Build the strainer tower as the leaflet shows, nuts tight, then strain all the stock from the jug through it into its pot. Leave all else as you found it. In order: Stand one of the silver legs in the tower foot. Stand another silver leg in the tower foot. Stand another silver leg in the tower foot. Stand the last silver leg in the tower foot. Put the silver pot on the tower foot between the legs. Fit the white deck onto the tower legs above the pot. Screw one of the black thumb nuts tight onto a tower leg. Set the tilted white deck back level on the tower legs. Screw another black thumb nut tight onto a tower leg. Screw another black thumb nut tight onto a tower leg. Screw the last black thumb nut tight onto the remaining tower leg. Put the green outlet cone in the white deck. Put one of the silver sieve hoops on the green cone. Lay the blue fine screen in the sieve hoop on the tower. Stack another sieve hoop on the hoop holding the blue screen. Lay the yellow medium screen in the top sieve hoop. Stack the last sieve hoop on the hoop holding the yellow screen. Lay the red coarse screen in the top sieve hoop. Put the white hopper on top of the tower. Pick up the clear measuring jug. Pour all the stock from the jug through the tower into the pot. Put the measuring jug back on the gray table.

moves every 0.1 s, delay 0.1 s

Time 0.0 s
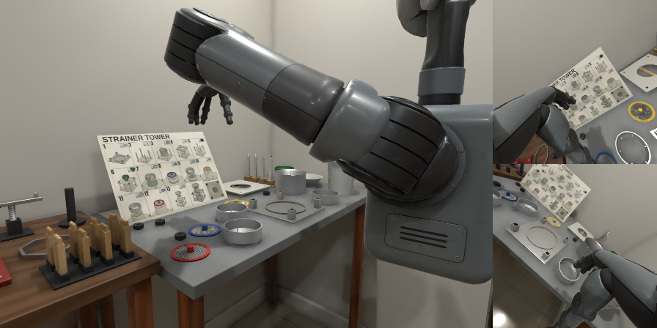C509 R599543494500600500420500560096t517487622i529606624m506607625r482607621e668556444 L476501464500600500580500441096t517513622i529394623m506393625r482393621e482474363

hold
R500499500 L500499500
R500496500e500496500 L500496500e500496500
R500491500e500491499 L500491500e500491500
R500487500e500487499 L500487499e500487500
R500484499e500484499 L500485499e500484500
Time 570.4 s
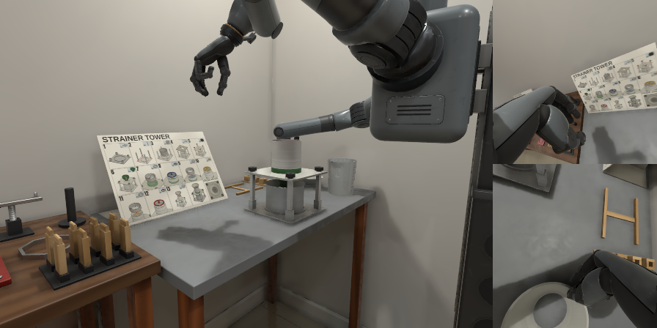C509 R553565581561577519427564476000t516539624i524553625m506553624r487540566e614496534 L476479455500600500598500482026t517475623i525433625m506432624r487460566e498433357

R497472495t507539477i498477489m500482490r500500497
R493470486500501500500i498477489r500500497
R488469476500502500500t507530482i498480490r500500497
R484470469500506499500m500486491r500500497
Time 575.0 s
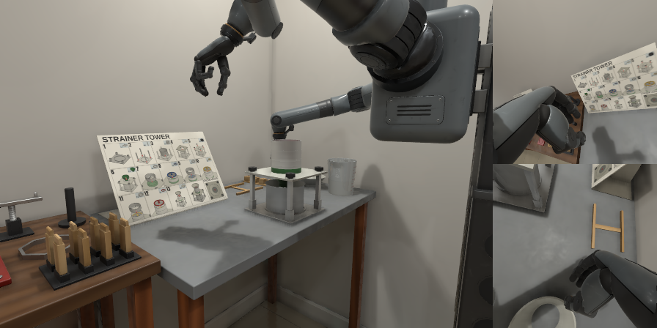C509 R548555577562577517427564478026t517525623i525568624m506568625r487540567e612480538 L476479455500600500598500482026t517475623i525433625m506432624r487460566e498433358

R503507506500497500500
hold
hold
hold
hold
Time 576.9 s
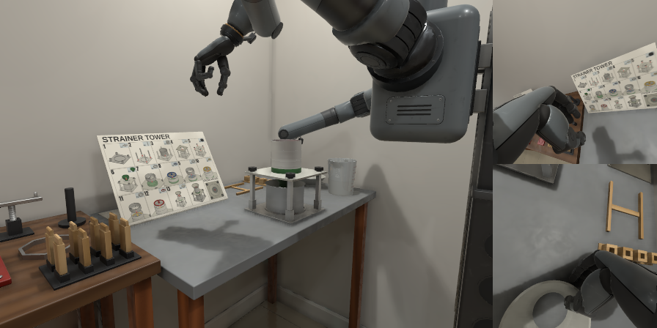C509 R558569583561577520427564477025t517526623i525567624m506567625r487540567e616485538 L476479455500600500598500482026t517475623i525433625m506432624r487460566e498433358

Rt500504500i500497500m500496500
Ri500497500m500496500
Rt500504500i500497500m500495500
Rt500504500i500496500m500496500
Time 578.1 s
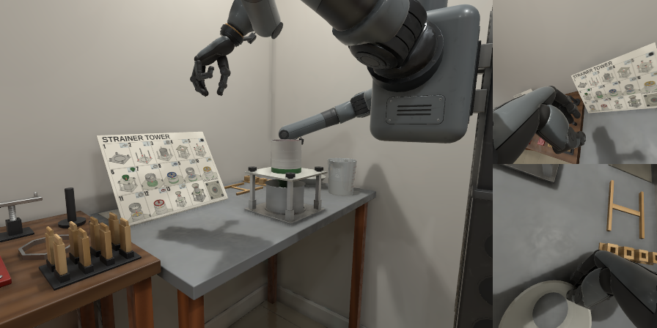C509 R558569583561577520427564477002t517536624i524555625m506554625r487540567e616485538 L476479455500600500598500482026t517475623i525433625m506432624r487460566e498433358

Rt503525490i499491496m500488494r500500497
Rt505538480i499484492m500482490
Rt506539477i499481490m500481488r500500497
Rt506538478m500481488r500500497
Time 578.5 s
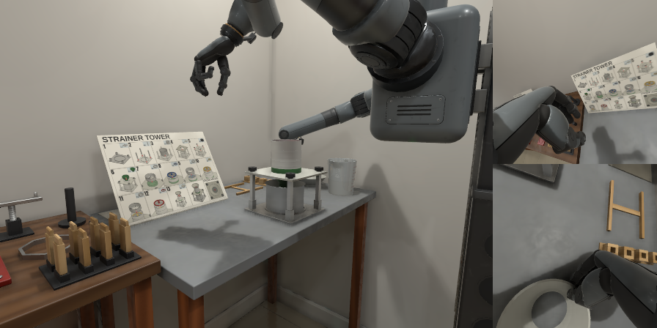C509 R558569583561577520427564477000t517539623i524554624m506552624r487540564e616485538 L476479455500600500598500482026t517475623i525433625m506432624r487460566e498433358

Rr500500497
Rr500500497
Rr500500497
hold
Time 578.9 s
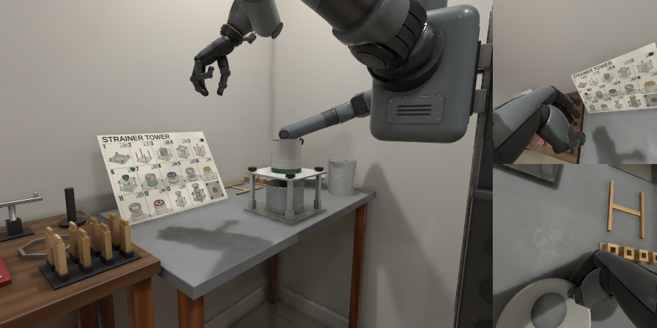C509 R558569583561577520427564477000t516540623i524554624m506552624r487540561e616485538 L476479455500600500598500482026t517475623i525433625m506432624r487460566e498433358

Rr500501497
hold
R500498500
R500490500t507537479r500501499
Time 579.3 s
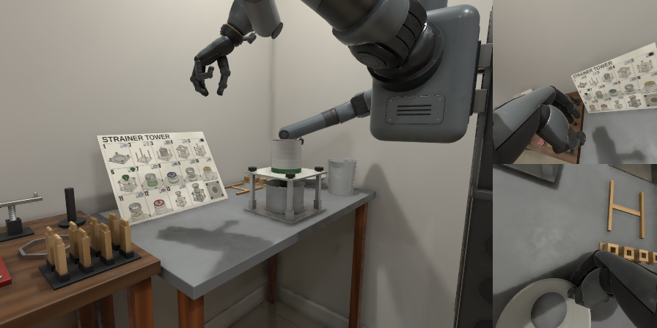C509 R558569583561577520427564477000t516540623i524554624m506552624r487541558e616485538 L476479455500600500598500482026t517475623i525433625m506432624r487460566e498433358

R499482499
R497480497500501500500
R493481494500503500500
R485481487500505500500
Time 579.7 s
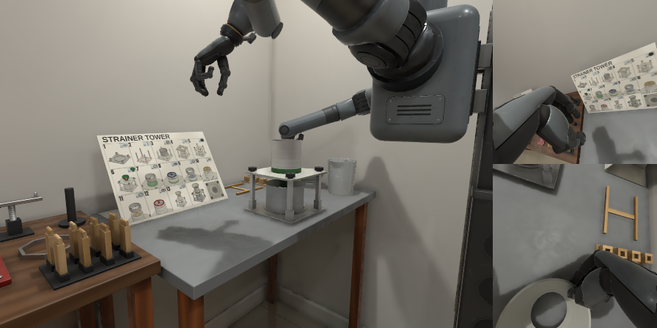C509 R558563582561577520427564477000t516540623i524554624m506552624r487542557e618483539 L476479455500600500598500482026t517475623i525433625m506432624r487460566e498433358

R478480479500508500500
R474478473500510499500
R473475469500511499500e490489500
R474472467500511500500
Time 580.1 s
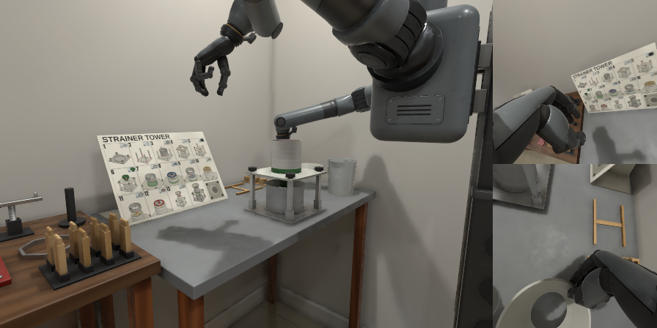C509 R548553572563577512424564487000t516540623i524554624m506552624r487542557e615479539 L476479455500600500598500482026t517475623i525433625m506432624r487460566e498433358

R476470467500512500500
R478469466500512500500
R480468466499512500500
R482466466499512500500
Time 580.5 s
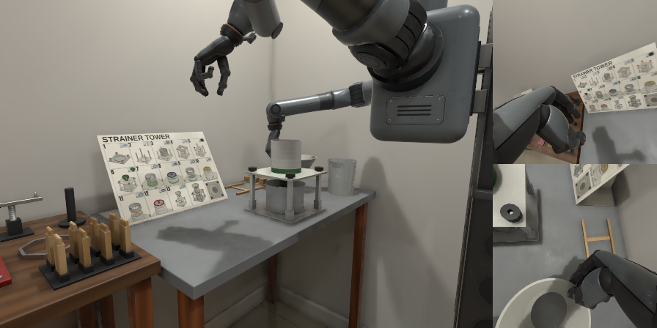C509 R539542559564577502423564499000t516540623i524554624m506552624r487542557e613475539 L476479455500600500598500482026t517475623i525433625m506432624r487460566e498433358

R483465466500512500500
R485465466500512500500
R487464466499511500500e492486499
R489463466499511499500e492484499
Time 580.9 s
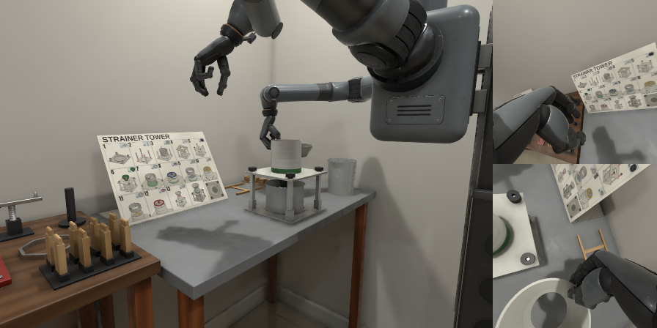C509 R532527544563577490424564513000t516540623i524554624m506552624r487542557e610471539 L476479455500600500598500482026t517475623i525433625m506432624r487460566e498433358

R490463467500512499500
R492464467500512500500
R493462467499511500500 L500499500
R496467470499510500500
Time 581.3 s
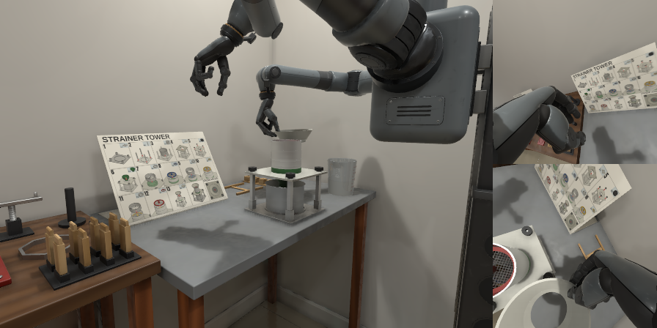C509 R527510528560577479427564526000t516540623i524554624m506552624r487542557e607464538 L476479455500600500598500482026t517475623i525433625m506432624r487460566e498433358

R497472473500509500500
R498482479500507499500
R499492485499505499500
R500498493
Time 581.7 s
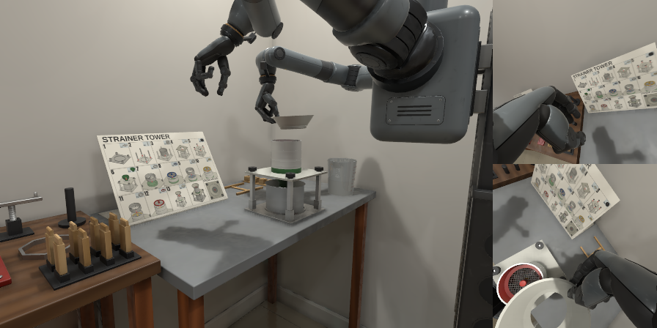C509 R526499516557577471432564535000t516540623i524554624m506552624r487542557e605460537 L476479455500600500598500482026t517475623i525433625m506432624r487460566e498433358

hold
hold
Rm500480487r500501500
hold
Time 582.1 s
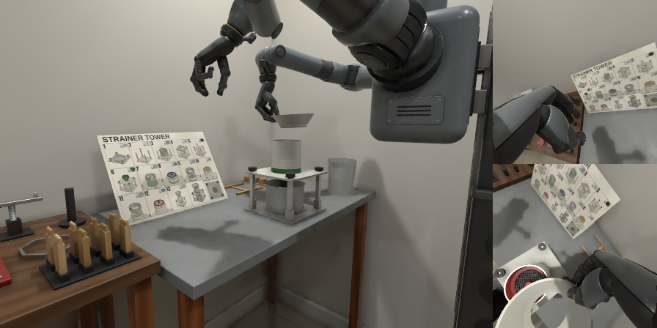C509 R526498514557576470433564536000t516540623i524554624m506552624r487542557e604460537 L476479455500600500598500482026t517475623i525433625m506432624r487460566e498433358

hold
R494502489499500499500
R488505477498500499500
R485506472497500499500e482502494
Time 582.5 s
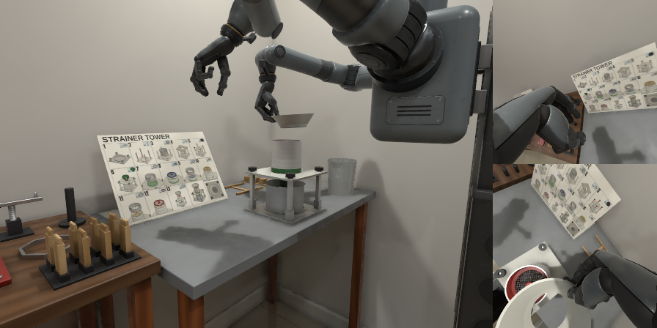C509 R525499513557576469433565536000t517540623i524554624m506552624r486543557e603460537 L476479455500600500598500482026t517475623i525433625m506432624r487460566e498433358

R485508473497500498500e482502493
R488516478497500498500e482505493
R491524483497500498500
R495520490
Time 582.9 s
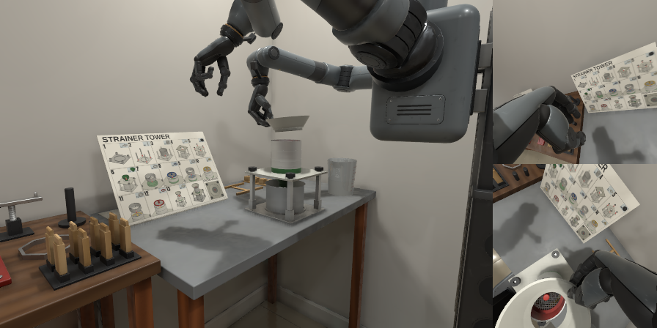C509 R519503501559573466435568533000t517540623i524554624m506552624r486543557e595462534 L476480455500600500598500482026t517475623i525433625m506432624r487460566e498433358

R498513498499501500500
R498506501
R497502502
R499499501502500503500
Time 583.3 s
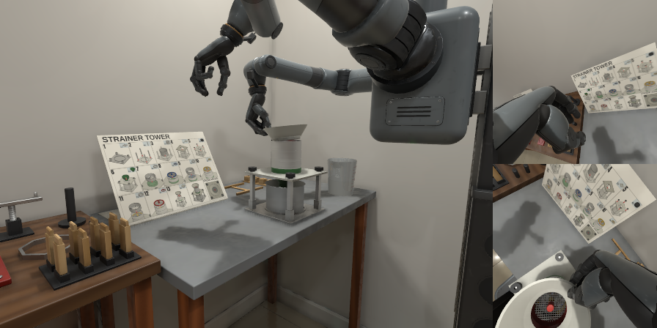C509 R517510499560572464435569532000t517540623i524554624m506552624r486543557e593465533 L476479455500600500598500482026t517475623i525433625m506432624r487460566e498433358

R501498499504500506500
R503498499504500507500
R504498499503500506500
R503500499502500504500
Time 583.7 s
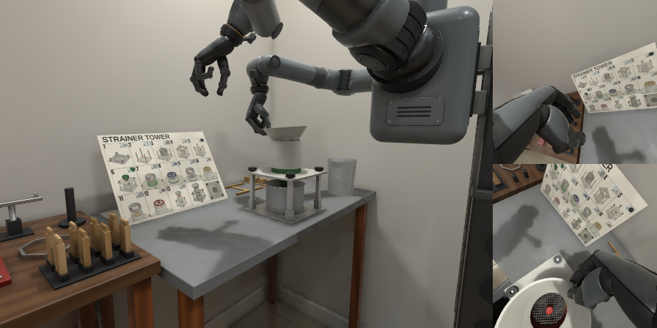C509 R517509499554577467431563535000t517540623i524554624m506552624r486543557e596465534 L476479455500600500598500482026t517475623i525433625m506432624r487460566e498433358

R501501499
R500501499
hold
hold
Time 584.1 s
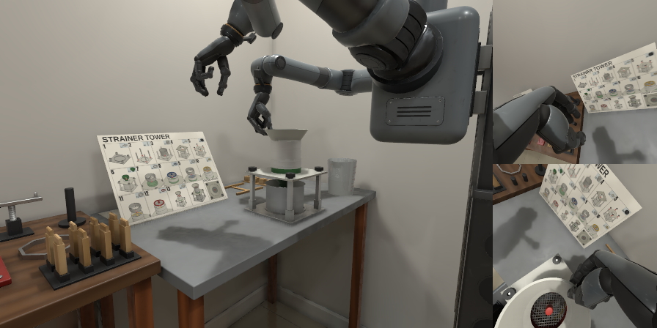C509 R518510499551580469428560536000t517540623i524554624m506552624r486543557e598465535 L476479455500600500598500482026t517475623i525433625m506432624r487460566e498433358

hold
hold
R501500500
R502501500
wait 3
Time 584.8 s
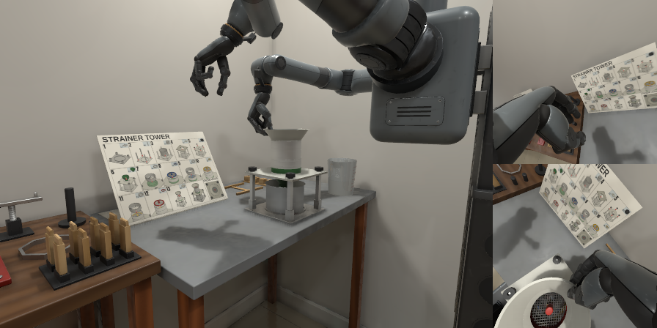C509 R518510499551580469428560536000t517540623i524554624m506552624r486543557e598465535 L476479455500600500598500482026t517475623i525433625m506432624r487460566e498433358

Rt503520492i499490496m500489495
Rt500501500i500499500m500499500
Rt500499500i500501500m500501500
Rt500499500i500502500m500502500
Rt500499499i500502499m500502499
Rt500498500i500503500m500503500
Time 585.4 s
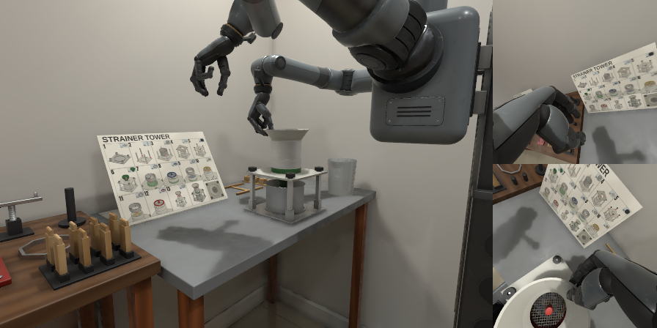C509 R518510499552580469428560536001t517537624i524556624m506553624r486543557e598465535 L476479455500600500598500482026t517475623i525433625m506432624r487460566e498433358

Rt500492499i501509500m500510500r500499504
Rt500488500i501511501m500513501r500499505
Rt500491500r500499505
Rr500499505
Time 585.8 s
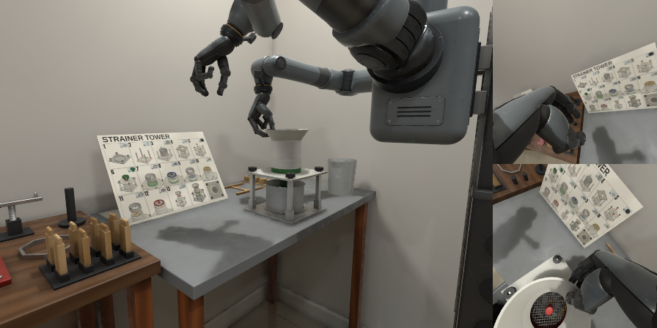C509 R519510499552580469429560536016t517530623i525563624m506562624r487542560e598465535 L476479455500600500598500482026t517475623i525433625m506432624r487460566e498433358

Rm500502500r500499504
Rr500499504
R497495501
R491486505
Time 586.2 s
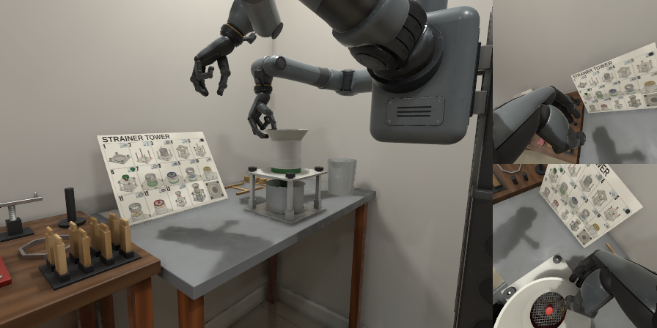C509 R519510499552580469428560536026t517526623i525568625m506568625r487541565e598465535 L476479455500600500598500482026t517475623i525433625m506432624r487460566e498433358

R488480507
R487479508
R490483506501498502500
R496489502503495505500
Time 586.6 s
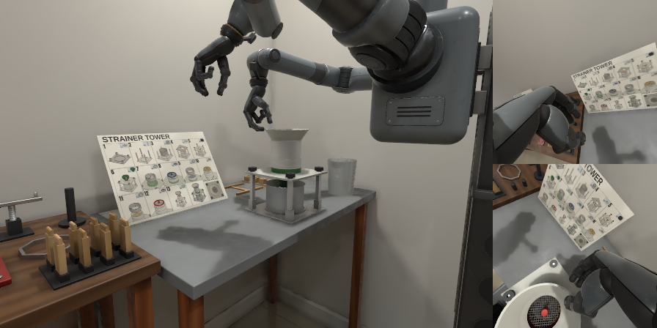C509 R514503501552580469429560536026t517525623i525568625m506568625r487541566e594462534 L476479455500600500598500482026t517475623i525433625m506432624r487460566e498433358

R500492499504492508500
R501493498506490510500
R501493497507489512500
R500493496507489513500
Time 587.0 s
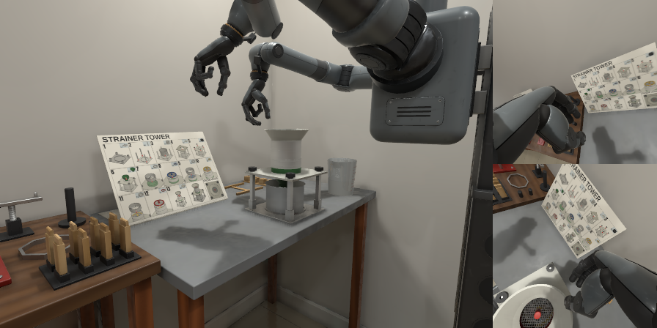C509 R513498502544588482417547529026t517525623i525568625m506568625r487541566e598461535 L476479455500600500598500482026t517475623i525433625m506432624r487460566e498433358

R499493495507489513500
R499493495507489513500
R499494494507489514500
R499496493507490514500
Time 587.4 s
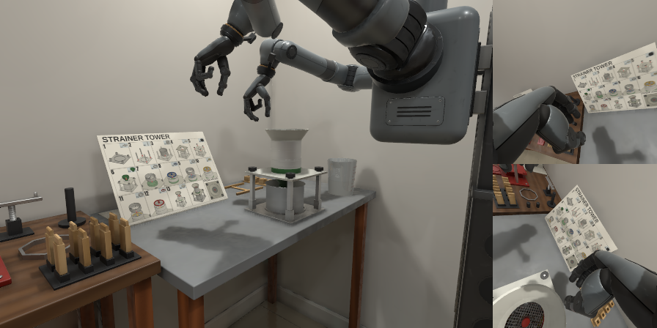C509 R512496500526596498405526518026t517525623i525568625m506568625r487541566e604461537 L476479455500600500598500482026t517475623i525433625m506432624r487460566e498433358

R498497493507492514500
R498497492507492515500e515502504
R497498491508493516500e515502504
R497498491508494516500
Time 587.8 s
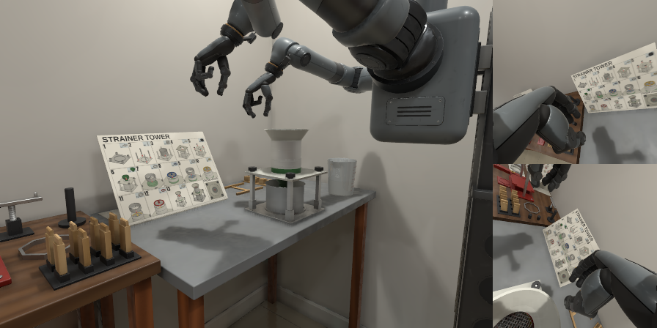C509 R510494498507599509401506508026t517525623i525568625m506568625r487541566e609462538 L476479455500600500598500482026t517475623i525433625m506432624r487460566e498433358

R497499491507496516500
R497498491506497517500
R497498491506499518500
R497498492505502518500
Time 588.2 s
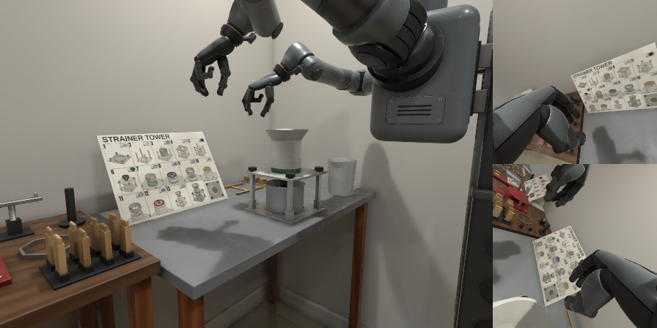C509 R508493494481596519402480500026t517525623i525568625m506568625r487541566e614466540 L476479455500600500598500482026t517475623i525433625m506432624r487460566e498433358

R498498494504505517500
R500499496503507517500
R501499499501510516500
R503499503500512515500
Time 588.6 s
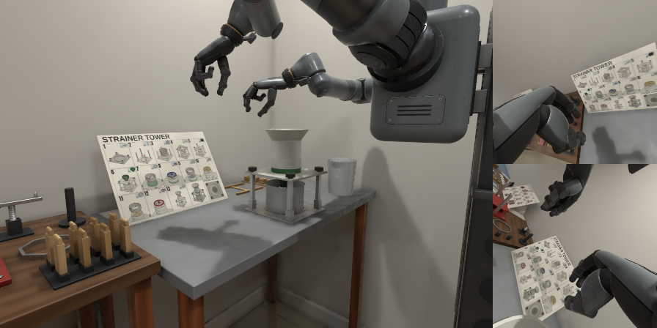C509 R506492491458587527411455504026t517525623i525568625m506568625r487541566e615474539 L476479455500600500598500482026t517475623i525433625m506432624r487460566e498433358

R506499506499513513500
R508500509498514512500
R510501511497515511500
R511501514496516510500e499511497
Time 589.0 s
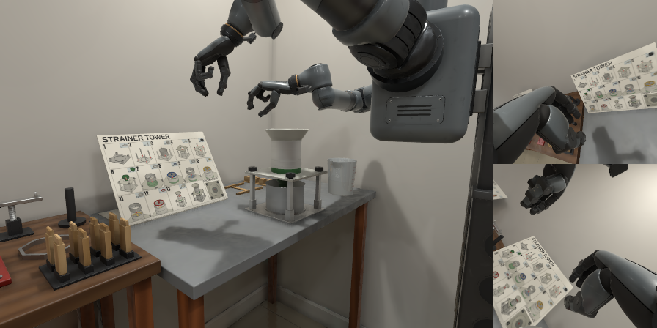C509 R508491494447578534424439522026t517525623i525568625m506568625r487541566e615482538 L476479455500600500598500482026t517475623i525433625m506432624r487460566e498433358

R510501512497513507500
hold
hold
hold
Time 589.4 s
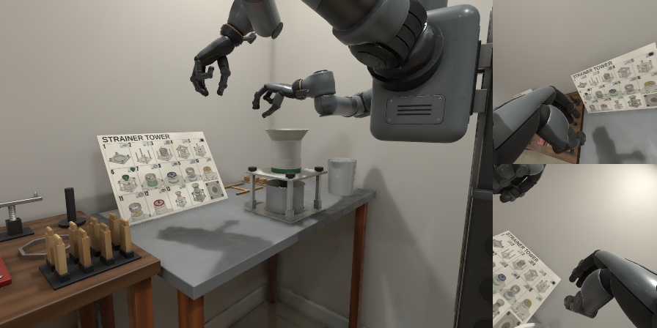C509 R512491499445574540436433537026t517525623i525568625m506568625r487541566e615486537 L476479455500600500598500482026t517475623i525433625m506432624r487460566e498433358

R507501508498507503500t500498500i500502500m500502500
R514502516496514506500
R518503520495516507500
R520503521495517507500
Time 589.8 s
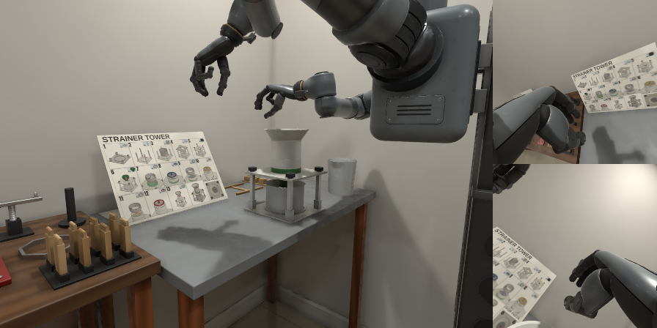C509 R515492502446573543443431545029t517524623i526569625m506569625r487541566e615488537 L476479455500600500598500482026t517475623i525433625m506432624r487460566e498433358

R522503522495517506500e508507499
R523504523494517506500
R525505525494518505500e513516496
R526506526494517504500e516527490
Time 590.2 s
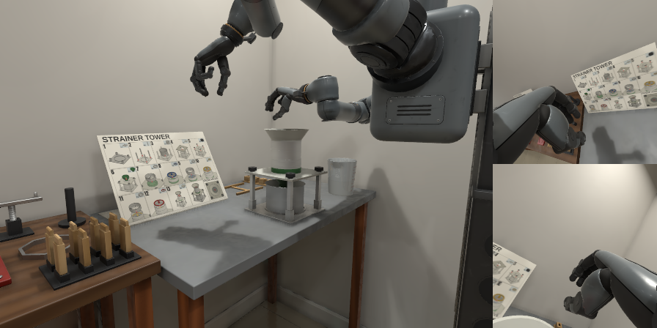C509 R524493512451572550464432564030t516524623i526570625m506570625r487541566e620492536 L476480455500600500598500482026t517475623i525433625m506432624r487460566e498433358

R529509528493517503500e520534485
R531511529493518503500e523537481
R534512530493518502500e525537477
R536514531493517501500e527536473
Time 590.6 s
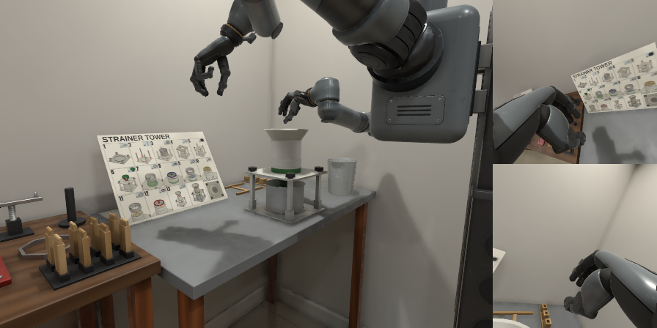C509 R537497525460575553486438577030t516524623i526570625m506570625r487541566e629505530 L476479455500600500598500482026t517475623i525433625m506432624r487460566e498433357

R538515531492516501500e527535470
R540515532491515500500e526534466
R541516531491514498500e523529465
R542518531490512497500e525518472
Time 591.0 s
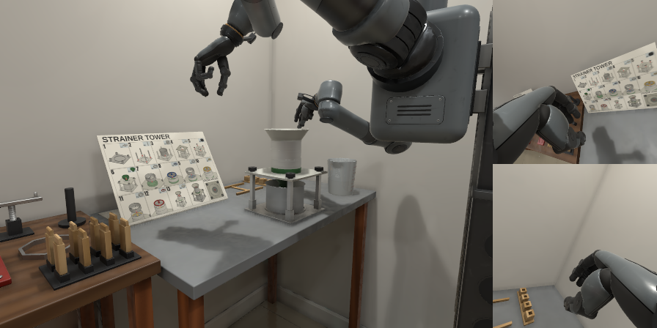C509 R554503539472581551507449586030t516524623i526570625m506570625r487541566e641521517 L476480455500600500598500482026t517475623i525433625m506432624r487460566e498433357

R542519530489509496500e530507480
R543520529488507495500e531501483
R543521527487503494500
R541522525486500493500
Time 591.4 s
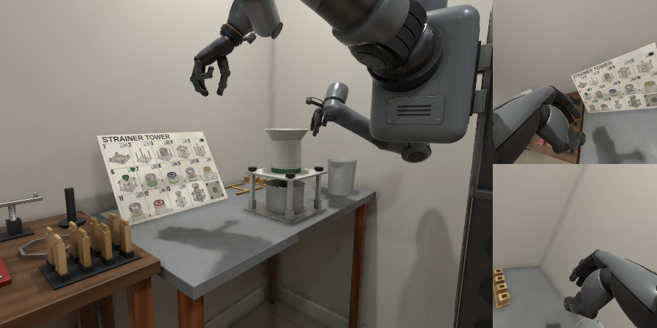C509 R572512552483590539517463591030t516524623i526570625m506570625r487541566e653525507 L476479455500600500598500482026t517475623i525433625m506432624r487460566e498433357

R535521521485496493500
R528519517485492493500
R522517513486490493500
R517515509487489494500
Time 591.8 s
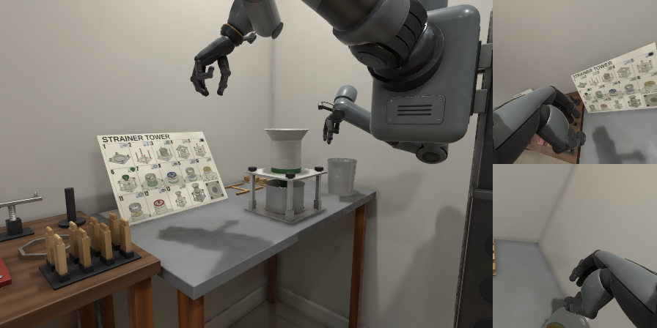C509 R590522561493599515507486599030t516524623i526570625m506570625r487541566e664525499 L476479455500600500598500482026t517475623i525433625m506432624r487460566e498433358

R512513507488487495500e509494500
R509512505489486495500
R505510504490487496500
R503509503491488497500
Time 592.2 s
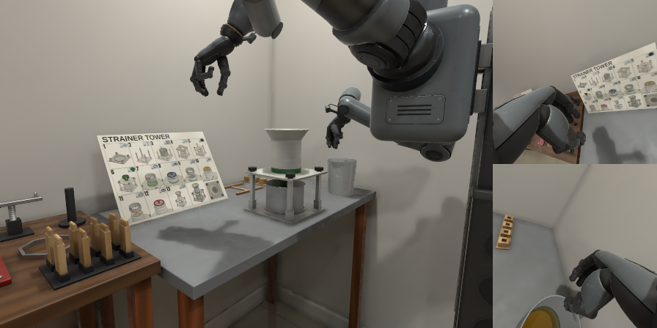C509 R594528563499600498489502599030t516524623i526570625m506570625r487541566e667523499 L476479455500600500598500482026t517475623i525433625m506432624r487460566e498433358

R501507502493491498500
R500505501495494499500
R500502500497496499500
hold
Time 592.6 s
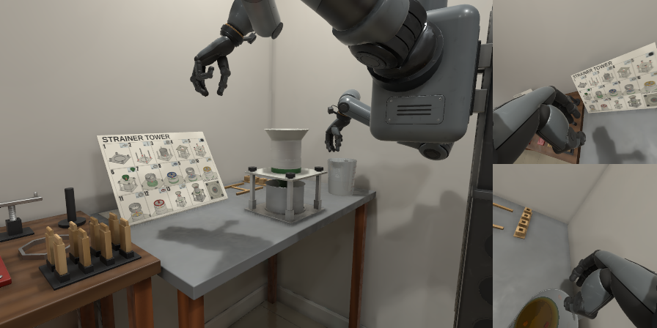C509 R595531564504599487475513596030t516524623i526570625m506570625r487541566e666522501 L476479455500600500598500482026t517475623i525433625m506432624r487460566e498433358

hold
hold
hold
Re495506497
Re484515493
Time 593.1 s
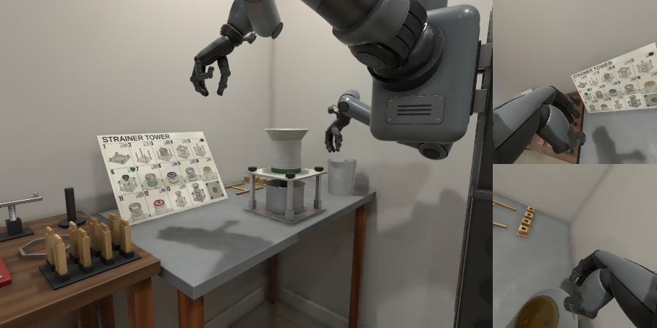C509 R595531564504599486473514595030t516524623i526570625m506570625r487541566e666522501 L476479455500600500598500482026t517475623i525433625m506432624r487460566e498433358

R500500500e475521490
Re472522489
R499501499e470520489
Re476514491
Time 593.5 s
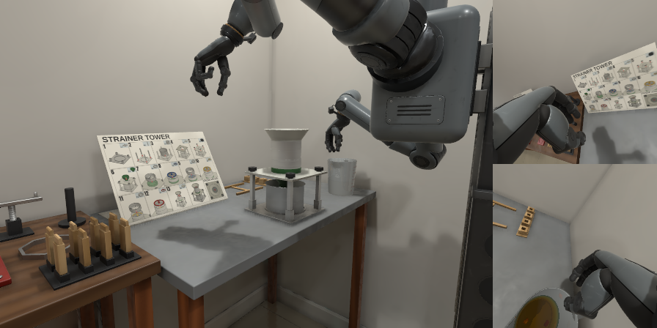C509 R595531564504599487473514595030t516524623i526570625m506570625r487541566e657530497 L476480455500600500598500482026t517475623i525433625m506432624r487460566e498433358

hold
hold
hold
R501509501500501500500
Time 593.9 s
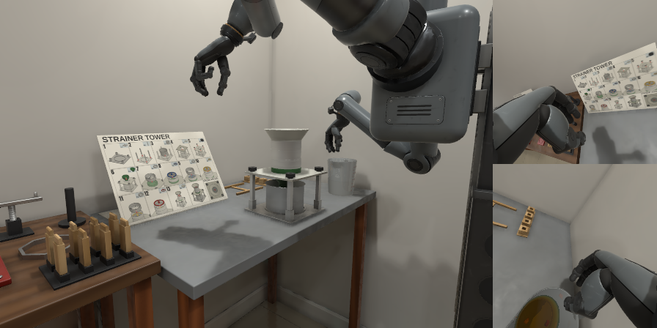C509 R595531564504599487473514595030t516524623i526570625m506570625r487541566e651533495 L476479455500600500598500482026t517475623i525433625m506432624r487460566e498433358

R502519501
R502522500
R501520500
R500518500
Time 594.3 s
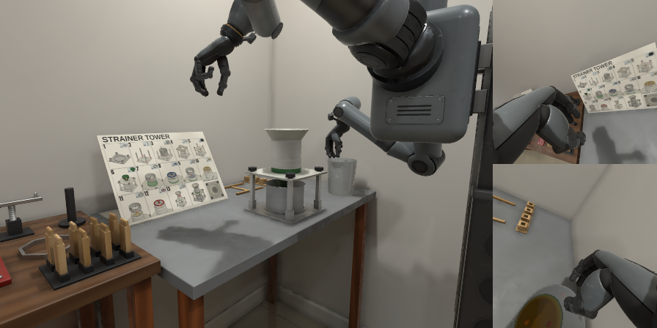C509 R596539564504599486474514596030t516524623i526570625m506570625r487541566e652534492 L476479455500600500598500482026t517475623i525433625m506432624r487460566e498433358

R500515500
R500509500
hold
hold
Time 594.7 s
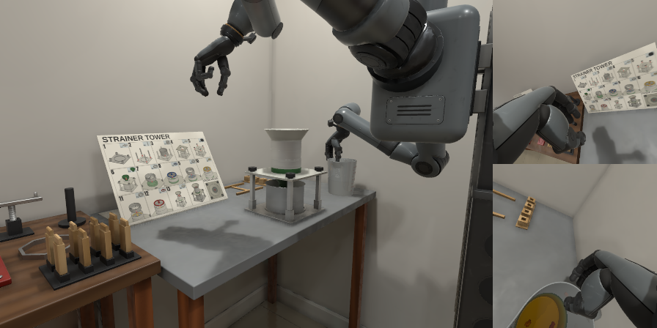C509 R596544564504599487474514596030t516524623i526570625m506570625r487541566e654535488 L476479455500600500598500482026t517475623i525433625m506432624r487460566e498433358

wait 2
R500500500t500505500i499494500m500495500
hold
Ri499494500m500495500
Rt500503501i499494500m500495500
Rt500503501i499494500m500495500
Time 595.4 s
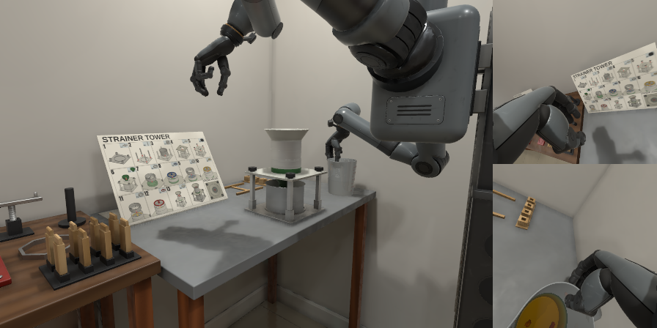C509 R596544564504599487474514596019t517528623i525563625m506565625r487541566e654535488 L476479455500600500598500482026t517475623i525433625m506432624r487460566e498433358

Rt500504500i499494500m500495500
Rt500506500i499494500m500494500
Rt500506500i499494500m500494500
Rt500505500i499494500m500494500
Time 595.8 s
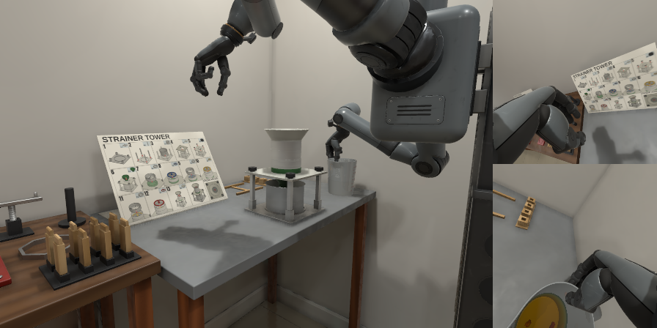C509 R596544564504599487474514596008t517533624i524556625m506558625r487541566e654535488 L476479455500600500598500482026t517475623i525433625m506432624r487460566e498433358

Rt500506499m500494499
Rt500506500i500497499m500496500
Rt501505498i500494498m500498499
R499500499500499500500t502515494i499489496m500493496r500500498
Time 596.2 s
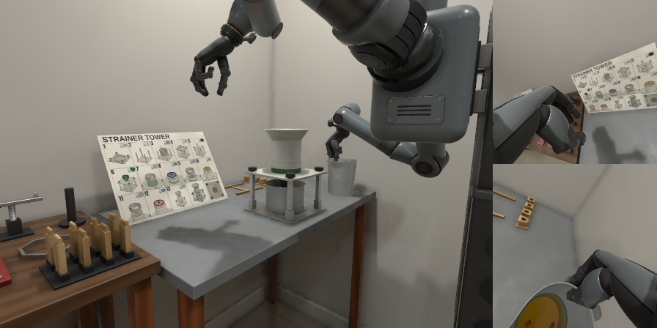C509 R596544564504599487474514596000t516537624i524553626m506553625r487541566e654535488 L476479455500600500598500482026t517475623i525433625m506432624r487460566e498433358

R498500499500496500500t504525489i499484494m500489493r500500497
R496500498500491500500t504528487i499483492m500487492
R494500498500488500500i499483492m500488493r500500497
R493499497500486500500t504528487r500500497
